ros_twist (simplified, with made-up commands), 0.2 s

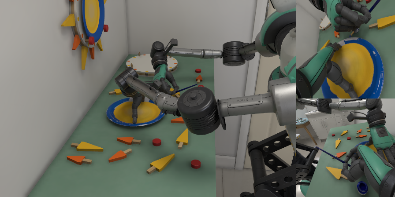R 444 -191 62, -65 28 -71, 36 93 4, 0, tips 18 38 106, 19 53 108, 7 45 62, -10 43 56, -22 42 51. L 582 -131 2, 0 -1 -100, -6 100 -1, 96, tips 15 36 106, 21 -130 107, 4 -130 108, -13 -131 105, -31 -125 83. Base. Camera 331 878 603, 18 -87 -46, -98 -19 -3

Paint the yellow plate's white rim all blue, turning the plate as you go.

right_twist: {linear: {x: 0.025, y: -0.028, z: 0.017}, angular: {x: 0.00, y: 0.03, z: 0.15}}
right_gripper: {position: 0.000}
right_thumb: {thumb_x: 0.000, thumb_y: 0.000, thumb_z: 0.000}
right_index: {index_x: 0.000, index_y: 0.000, index_z: 0.000}
right_middle: {middle_x: 0.000, middle_y: 0.000, middle_z: 0.000}
right_ring: {ring_x: 0.000, ring_y: 0.000, ring_z: 0.000}
right_little: {little_x: 0.000, little_y: 0.000, little_z: 0.000}
left_twist: {linear: {x: 0.000, y: 0.000, z: 0.000}, angular: {x: 0.00, y: 0.00, z: 0.00}}
left_gripper: {position: 0.096}
left_thumb: {thumb_x: 0.000, thumb_y: 0.000, thumb_z: 0.000}
left_index: {index_x: 0.000, index_y: 0.000, index_z: 0.000}
left_middle: {middle_x: 0.000, middle_y: 0.000, middle_z: 0.000}
left_ring: {ring_x: 0.000, ring_y: 0.000, ring_z: 0.000}
left_little: {little_x: 0.000, little_y: 0.000, little_z: 0.000}
cmd_vel: {linear: {x: 0.000, y: 0.000}, angular: {z: 0.00}}
